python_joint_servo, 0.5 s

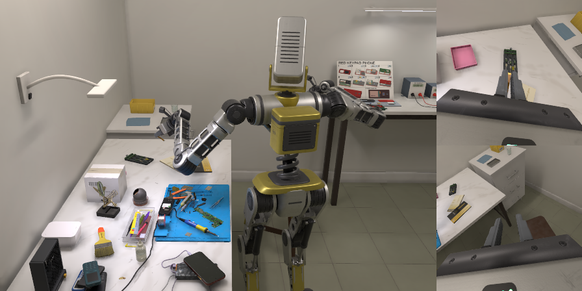R joints 29 64 -19 118 -99 57 -8, 490 -230 297, 61 55 -57, 67 -74 0, 30. L joints -5 43 16 118 10 -81 -133, 436 511 199, 58 54 -61, 69 -73 1, 8. Torso joints 434. Base. Camera -1533 639 991, 89 -20 -40, -22 -98 0
right.servo_j([0.509, 1.113, -0.328, 2.054, -1.724, 0.988, -0.132])
right.gripper.move(0.030)
left.servo_j([-0.079, 0.752, 0.271, 2.065, 0.166, -1.408, -2.320])
left.gripper.move(0.008)
torso.move(0.434)
base.move(0.000, 0.000, 0.000)

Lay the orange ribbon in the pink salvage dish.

right.servo_j([0.509, 1.112, -0.329, 2.054, -1.725, 0.988, -0.131])
left.servo_j([-0.050, 0.725, 0.346, 1.744, 0.040, -1.351, -2.205])
left.gripper.move(0.007)
